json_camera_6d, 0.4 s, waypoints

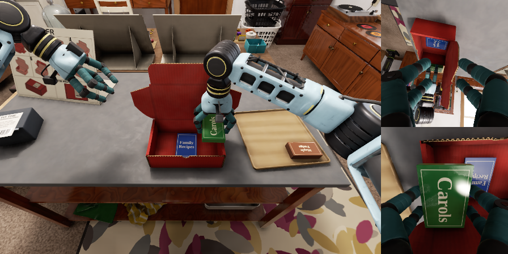R 73 -4 553, 1 66 75, -100 -1 2, 65, tips 18 -40 131, 19 41 131, -19 41 131, -19 -40 131. L -235 -109 488, 64 50 58, -13 -67 73, 40, tips 19 28 131, 19 -28 131, -19 -28 131, -19 28 131. Base. Head 0 49. Camera 1310, 0 -66 -75
{"right": {"position": [0.073, -0.004, 0.553], "rotation": [-0.025, 0.750, -0.661, -1.000, -0.014, 0.022], "gripper": 0.065, "thumb": [0.018, -0.040, 0.131], "index": [0.019, 0.041, 0.131], "middle": [-0.019, 0.041, 0.131], "ring": [-0.019, -0.040, 0.131]}, "left": {"position": [-0.235, -0.109, 0.488], "rotation": [-0.753, 0.548, 0.364, -0.134, -0.670, 0.731], "gripper": 0.040, "thumb": [0.019, 0.028, 0.131], "index": [0.019, -0.028, 0.131], "middle": [-0.019, -0.028, 0.131], "ring": [-0.019, 0.028, 0.131]}, "base": [0.000, 0.000, 0.000], "head": [0.001, 0.848]}

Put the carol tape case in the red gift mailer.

{"right": {"position": [-0.012, 0.023, 0.577], "rotation": [-0.002, 0.754, -0.657, -1.000, -0.001, 0.003], "gripper": 0.050, "thumb": [0.018, -0.030, 0.130], "index": [0.019, 0.026, 0.130], "middle": [-0.019, 0.026, 0.130], "ring": [-0.019, -0.028, 0.130]}, "left": {"position": [-0.235, -0.109, 0.488], "rotation": [-0.753, 0.548, 0.364, -0.134, -0.670, 0.731], "gripper": 0.040, "thumb": [0.019, 0.027, 0.131], "index": [0.019, -0.028, 0.131], "middle": [-0.019, -0.028, 0.131], "ring": [-0.019, 0.028, 0.131]}, "base": [0.000, 0.000, 0.000], "head": [0.001, 0.848]}
